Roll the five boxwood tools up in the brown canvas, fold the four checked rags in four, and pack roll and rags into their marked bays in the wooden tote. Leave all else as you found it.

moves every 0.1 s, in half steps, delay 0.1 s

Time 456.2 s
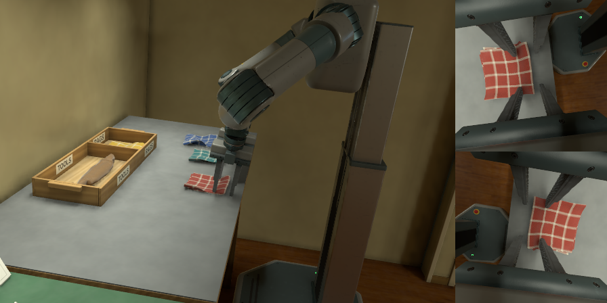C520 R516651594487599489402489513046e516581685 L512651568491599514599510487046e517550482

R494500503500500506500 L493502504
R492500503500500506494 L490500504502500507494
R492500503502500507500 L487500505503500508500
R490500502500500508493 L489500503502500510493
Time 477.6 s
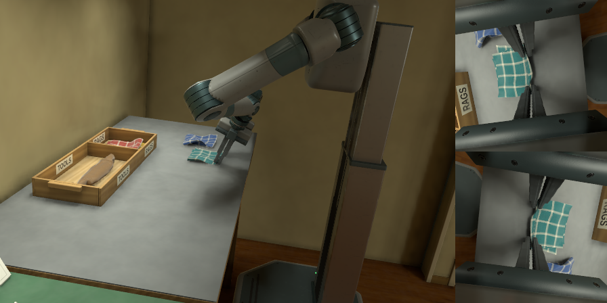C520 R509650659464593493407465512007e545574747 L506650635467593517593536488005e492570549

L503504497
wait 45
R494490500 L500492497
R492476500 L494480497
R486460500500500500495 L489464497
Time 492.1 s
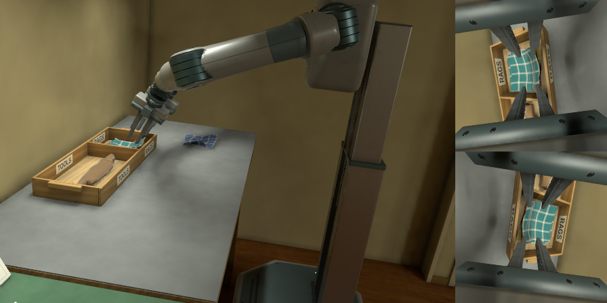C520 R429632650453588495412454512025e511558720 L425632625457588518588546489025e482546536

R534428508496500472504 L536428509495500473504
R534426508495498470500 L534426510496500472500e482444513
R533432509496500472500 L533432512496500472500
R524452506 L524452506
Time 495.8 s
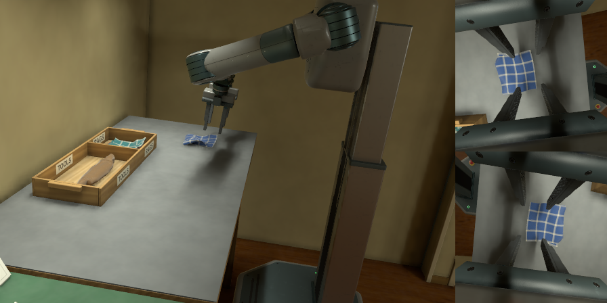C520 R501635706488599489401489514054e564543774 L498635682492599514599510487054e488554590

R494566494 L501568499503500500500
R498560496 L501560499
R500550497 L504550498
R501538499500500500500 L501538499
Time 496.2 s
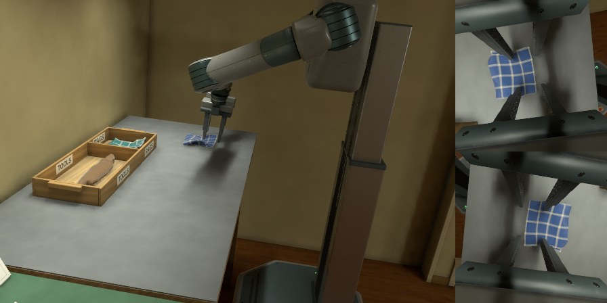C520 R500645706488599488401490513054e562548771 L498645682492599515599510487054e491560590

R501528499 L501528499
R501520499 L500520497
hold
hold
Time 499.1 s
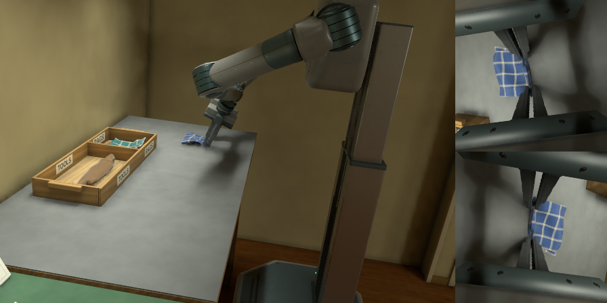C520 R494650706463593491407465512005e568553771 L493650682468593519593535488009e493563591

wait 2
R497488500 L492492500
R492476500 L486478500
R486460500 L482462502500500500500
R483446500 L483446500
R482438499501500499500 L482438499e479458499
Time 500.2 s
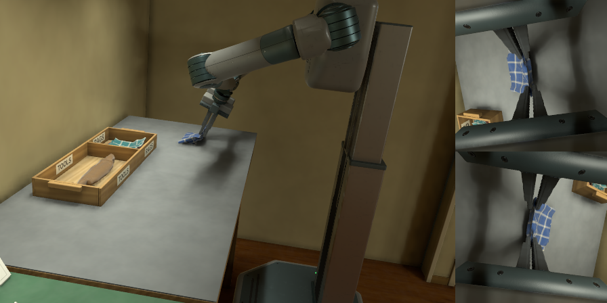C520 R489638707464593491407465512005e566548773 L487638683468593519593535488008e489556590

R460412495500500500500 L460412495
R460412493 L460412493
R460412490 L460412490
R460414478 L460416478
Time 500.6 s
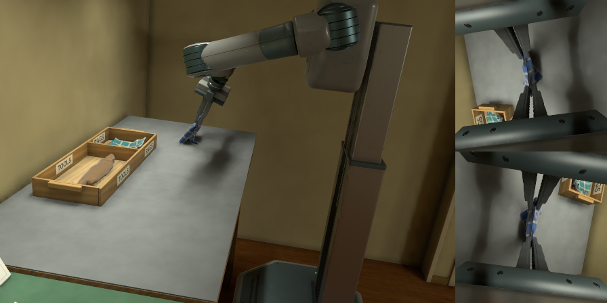C520 R483625706464593491407466513005e563543773 L481625683468593519593535488008e485547588

R458418466e447476486 L458418466
R459428444 L459428444
R460436429 L461436427e471452429
R463446415 L463446415e473454419
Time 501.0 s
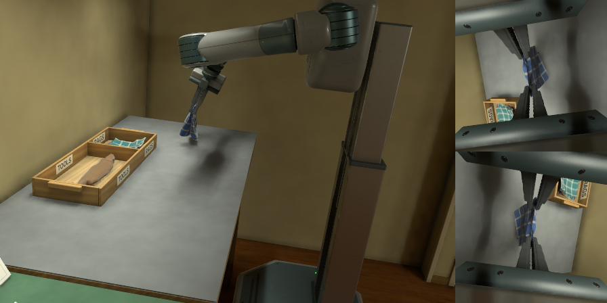C520 R476613701464593491407466513005e556540772 L474613678468593519593535488008e481540583

R465450409 L464452408e477460411
R467454405 L467456405
R467458405 L467460405
R467464407 L467464407499500499500
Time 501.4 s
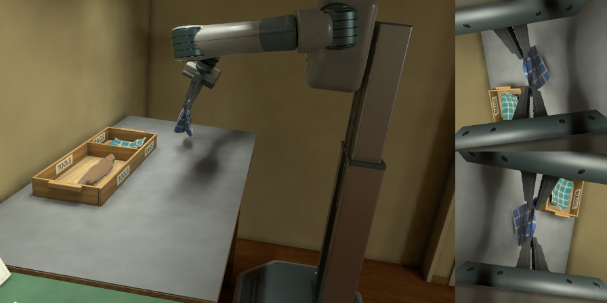C520 R470606688464593491407466513005e544540765 L469606664468593519593535488008e477534570

R468470412 L467470410
R468478420 L470478419
R471484426 L470484424
R471488431 L473488430
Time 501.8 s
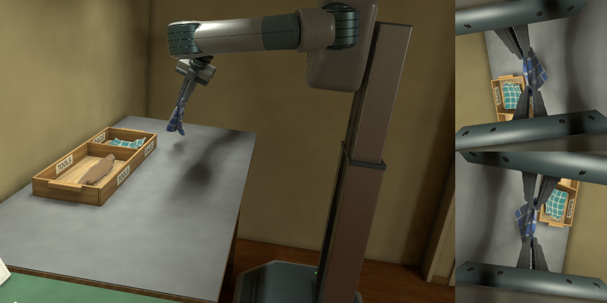C520 R465602675465593491407466513005e532541756 L464602651468593519593534487008e476530556

R471490434 L471492431
R471494434 L473494433
R473494436 L471496434
R473496436 L471496434e507486438
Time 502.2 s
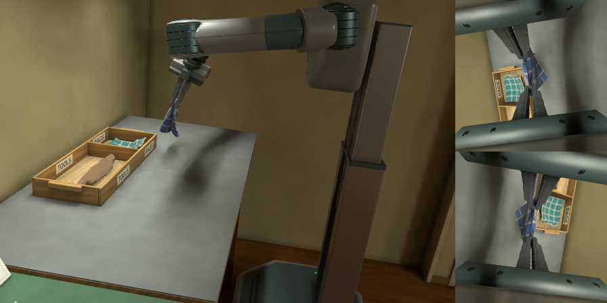C520 R461601665465593491407466513005e523542748 L459601642468593519593534487008e476528546

R473496436 L471496434
R473496436e453500442 L471496434
R473494436 L473494436
R474494440 L474494440
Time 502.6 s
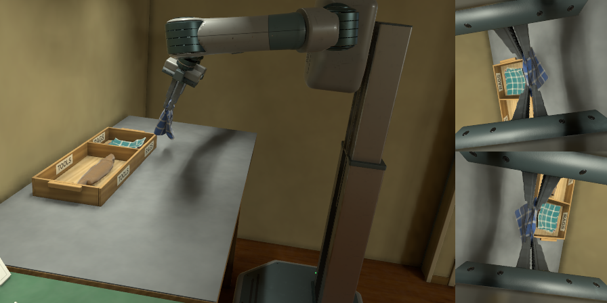C520 R456601656465593491407466513005e516543740 L454601632468593519593534487008e477527536

R477494448 L479496447
R486496465 L486496465
hold
R498498493
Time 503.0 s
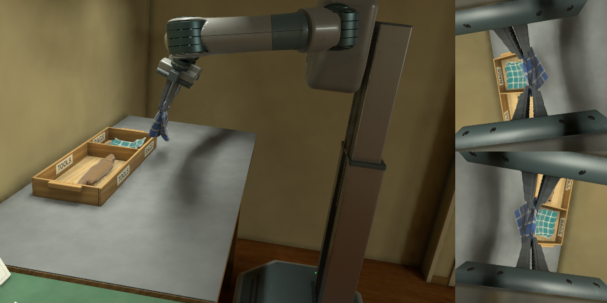C520 R453600648465593491407466512005e511543732 L451600624468593519593534487008e479526529

hold
L501498499
hold
hold
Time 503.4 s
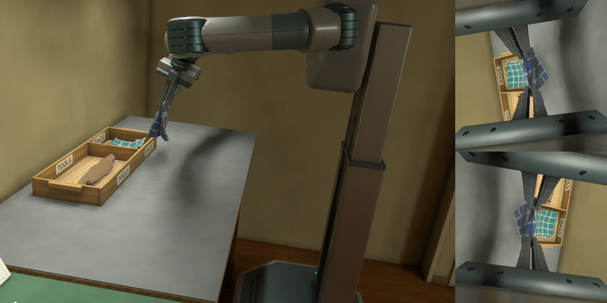C520 R452600648464593491407466513005e510543731 L451600624468593518593534487008e479525528

hold
hold
hold
hold
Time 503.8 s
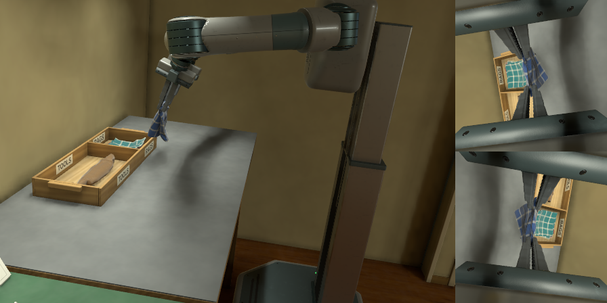C520 R452600648464593491407466513005e510543731 L451600624468593519593534487008e480525528

hold
hold
hold
hold
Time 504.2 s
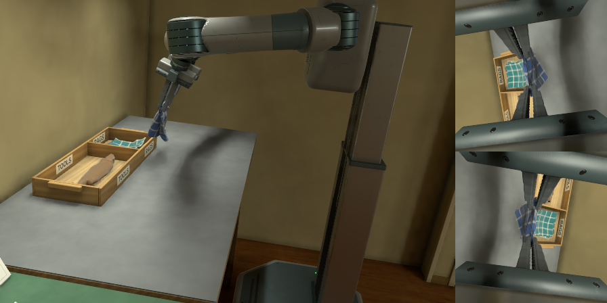C520 R452600648464593491407466513005e510543731 L451600624468593519593534487008e480525528

hold
hold
hold
R480498503 L479498502
R455498504 L453498505
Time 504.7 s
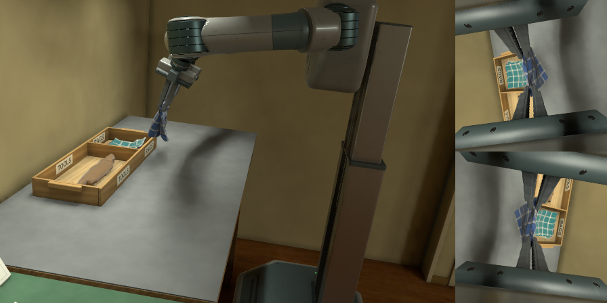C520 R452600648464593491407466513005e510543731 L451600624468593519593534487008e480525528

R425498509500502503500 L424498508501500501500
R405498509 L405498509500500503500
R396498511 L394498510
R390496511 L391498510
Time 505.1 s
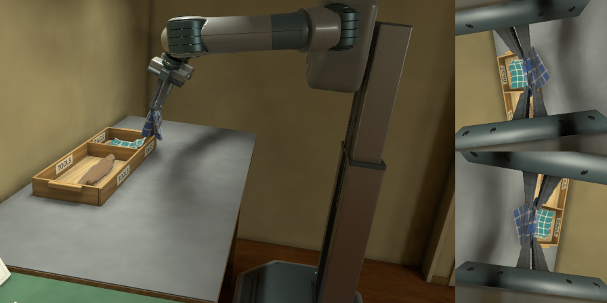C520 R444600649464593491407466513005e509542729 L442600625468593519593534487008e479525530

R390496511502502504500 L390496511502502504500e488494544
R390496511 L390496511
R390498511500502506500 L389496513500502506500
R390498514 L388500510
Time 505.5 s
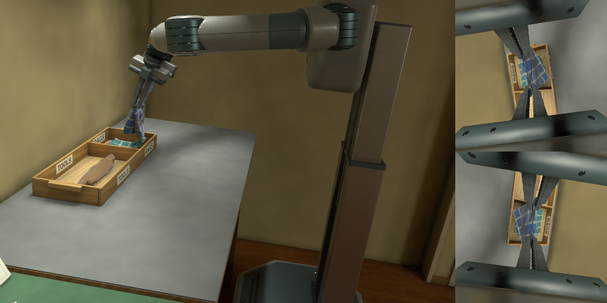C520 R429600650464593492407465513005e505540722 L427600626468593519593535487008e477525535

R394504513500500506500 L393506511500502506500
R401510511500500508500 L401512511502500507500
R418518511502502510500 L417518509502500510500
R432522507502502513500e489508456 L432522507502500513500
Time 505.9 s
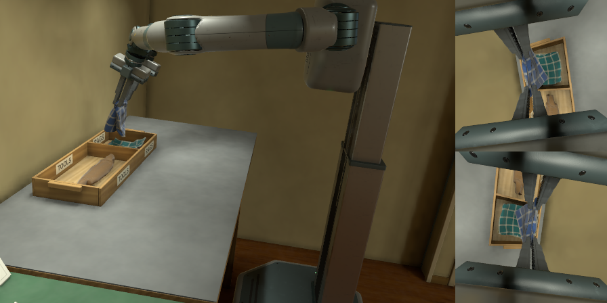C520 R410601652462592492408463514005e500539714 L408601629466592519592537486008e476526544

R446526507502500516500e492510468 L445526506500500514500
R454532508502500516500 L455532507502500516500
R458534507502500516500 L459536505500500517500
R461538507502500516500 L462538505502500516500
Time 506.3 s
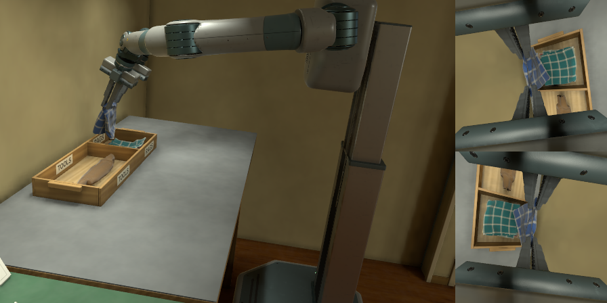C520 R400605653456590492411457514005e499540709 L398605630461590520590542486008e476529549

R466538504502500516500 L466538504500500514500
R475540503500500514500 L475540503502500513500
R483538503502500513500 L484538502500500511500
R493536502502500510500 L493536502500500508500
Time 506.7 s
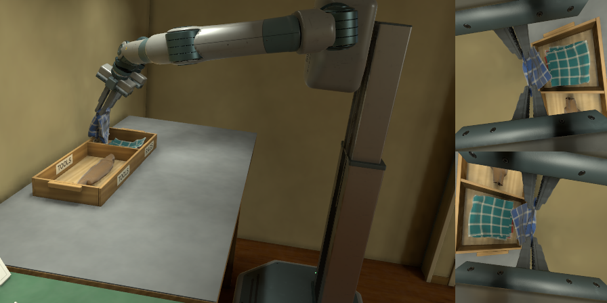C520 R394611654450586493414451514005e499544706 L392611630454586521586549487008e477534552

R497536500500500508500 L497536500500500508500
R503536500502500507500 L501534499
R510530498500500506500 L510532498502500507500e506520500
R518524498500500506500 L521526498
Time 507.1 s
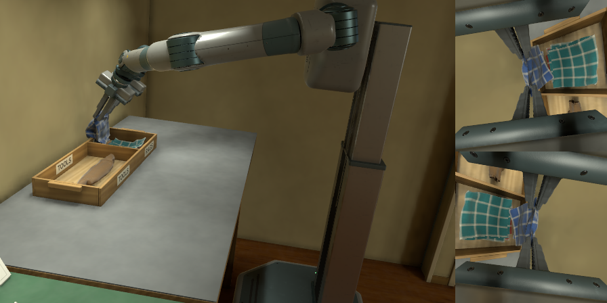C520 R393617654446584493416447513005e501548705 L391617631450584521584553487008e478538553

R531516496500500506500 L531516496
R540510496 L538508495500500503500
R542504496 L542504493
R544502495 L545504493
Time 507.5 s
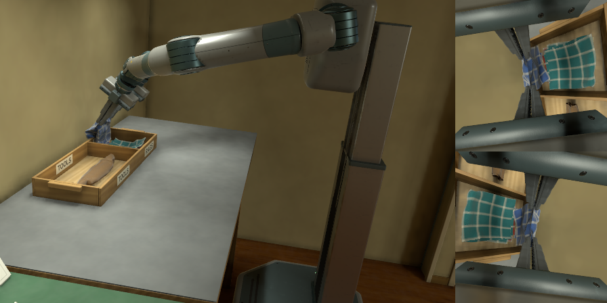C520 R396621654444582494418445513005e503551708 L394621630448583521583555487003e478539550

R544504495501500501500 L545504493500500503500
R544508495 L545506493
R545512493 L545510493
R547514495e513512518 L547514495
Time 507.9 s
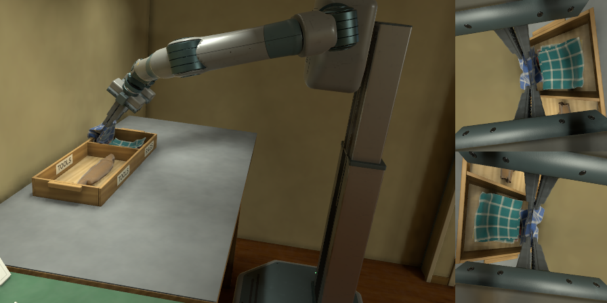C520 R402622653443582494418444513005e505553712 L400622629447582521582556487003e479540545

R547516495 L548518493
R547518495 L548520493
R545522493 L545522493
R544524495 L544522495
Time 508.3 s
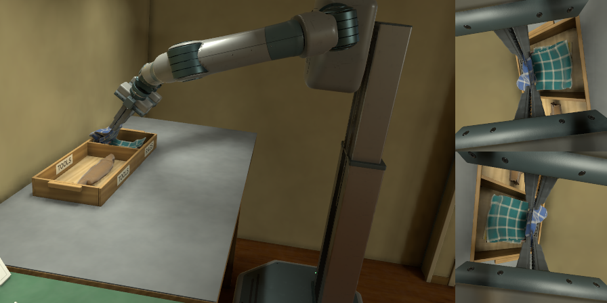C520 R409624652443582494418444513005e507555716 L407624628447582521582556487003e480543542

R542526496 L542526493
R541526495 L541526495
R541528495 L541528495e507516493
R541528495 L538528495
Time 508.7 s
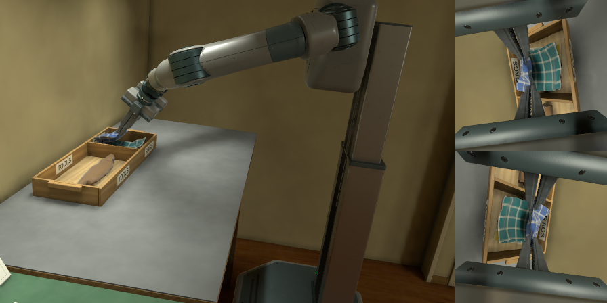C520 R415628651443582494418444513005e510558718 L413628628447582521582556487003e482546539

R537526496 L537526493
R531524496 L532524495
R525520497 L528520496
R521514498 L523516497
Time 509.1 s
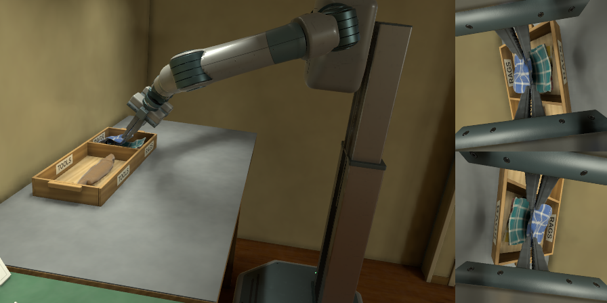C520 R421633651443582494418444513005e513562719 L418633627447582521582556487003e483548537

R516510498
hold
hold
hold
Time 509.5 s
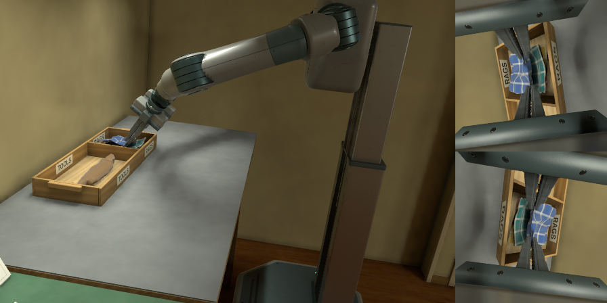C520 R423635650443582494418444513005e514563720 L421635627447582521582556487003e483550537

hold
hold
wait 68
R506496500 L507498498500498500500
R508496500499496501500 L511498497500496500500
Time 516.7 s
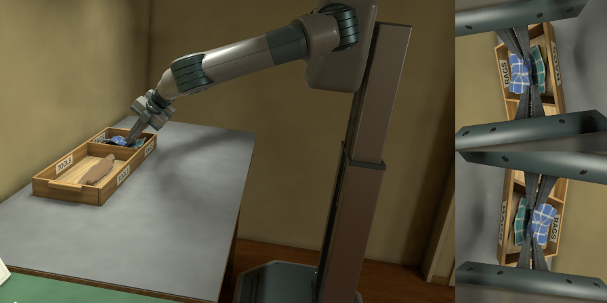C520 R423635650443582494418444513005e514563720 L421635627447582521582556487003e483550537

R513496498499494501500 L517498497500494500500
R516496498499492501500 L521496498500492500500
R516496498500490500500 L523496497500490500500
R516496498500490500500 L525496497500490500500
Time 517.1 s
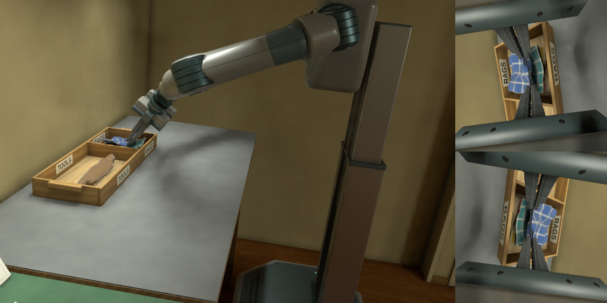C520 R424635650443582492418444511005e515563721 L423635626447582520582556489003e484551536

R514496500501492501500 L523496497500490500500
R513496498500492500500 L520496497499492501500
hold
R507498498
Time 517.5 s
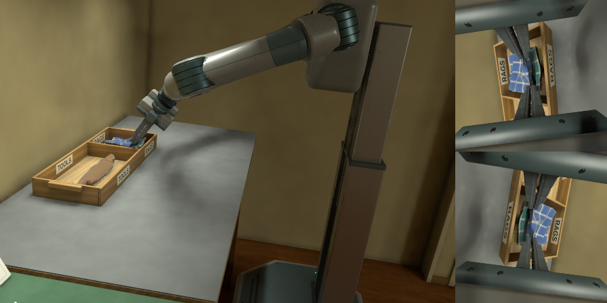C520 R426634650443582490418444508005e515563723 L426635626446582518583556493003e484552536

hold
hold
hold
R500496500501502499510 L500496500500500497506
R499494501500502497516 L496494502501502496517
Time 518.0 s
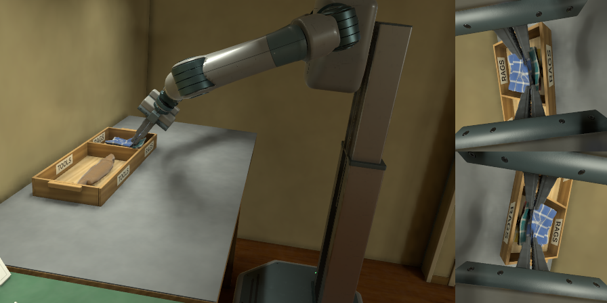C520 R427634650444582488417444506005e516563724 L427634626445582517582556494003e484552537

R496488502500504494500 L493488502501504493500
R500482500500504492500 L494482500500506492500
R507470498500504489500 L501468499500506489500
R516458498500504486503 L511458497500504486503
